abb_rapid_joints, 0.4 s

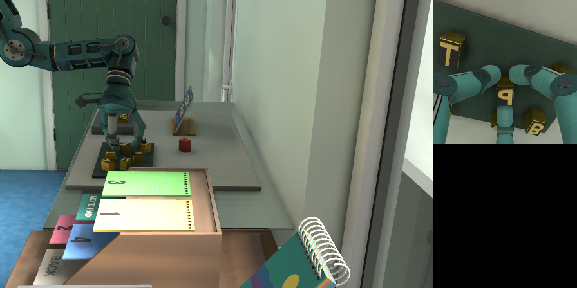R joints -19 21 77 -40 -102 -88, 490 71 46, 0 0 -100, -18 98 0, 29, tips 0 -14 153, 12 7 153, -35 20 152. Torso joints 845. Camera 1122 -1120 517, -28 90 -33, 95 31 5
MoveAbsJ [-19.5,21.2,77.1,-40.4,-101.8,-88.4], vmax, fine, tool0;
g_MoveTo 29.2;
Set_thumb [0.0,-13.9,152.7];
Set_index [12.1,7.0,152.6];
Set_middle [-35.4,20.4,152.4];
Set_torso [845.0];

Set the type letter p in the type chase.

MoveAbsJ [-19.5,21.2,77.0,-40.4,-101.7,-88.3], vmax, fine, tool0;
g_MoveTo 18.2;
Set_thumb [0.0,-9.9,152.7];
Set_index [9.1,5.0,152.6];
Set_middle [-27.4,15.4,152.4];
